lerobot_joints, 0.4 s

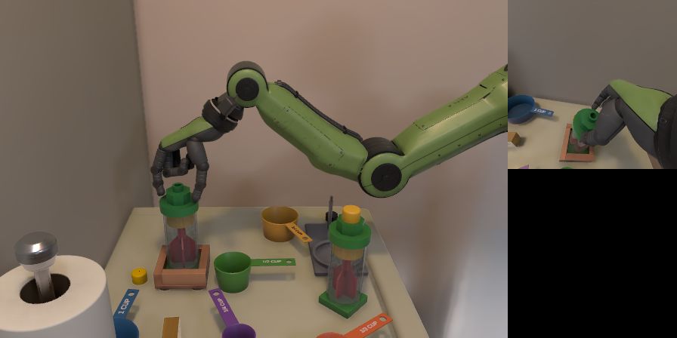R joints 53 -1 76 -89 24, 720 -130 181, 9 26 -96, 95 -32 1, 33, tips 14 14 124, 15 80 125, 6 43 67, -10 41 59. Torso joints 696. Base. Camera 605 606 553, -2 -91 -41, -100 2 0
{"j1.pos": 53.1, "j2.pos": -1.1, "j3.pos": 75.8, "j4.pos": -88.8, "j5.pos": 24.3, "grip.pos": 34, "thumb_x.pos": 14.3, "thumb_y.pos": 14.1, "thumb_z.pos": 124.2, "index_x.pos": 15.1, "index_y.pos": 80.5, "index_z.pos": 125.3, "middle_x.pos": 6.4, "middle_y.pos": 43.5, "middle_z.pos": 67.2, "ring_x.pos": -9.8, "ring_y.pos": 41.4, "ring_z.pos": 58.8, "t1.pos": 695.9, "forward.pos": 0.0, "left.pos": 0.0, "turn_left.pos": 0.0}

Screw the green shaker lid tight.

{"j1.pos": 56.3, "j2.pos": -3.4, "j3.pos": 71.3, "j4.pos": -88.5, "j5.pos": -23.5, "grip.pos": 36, "thumb_x.pos": 15.3, "thumb_y.pos": 13.1, "thumb_z.pos": 124.2, "index_x.pos": 14.9, "index_y.pos": 80.8, "index_z.pos": 125.2, "middle_x.pos": 6.4, "middle_y.pos": 43.5, "middle_z.pos": 73.2, "ring_x.pos": -9.8, "ring_y.pos": 40.4, "ring_z.pos": 66.0, "t1.pos": 695.9, "forward.pos": 0.0, "left.pos": 0.0, "turn_left.pos": 0.0}
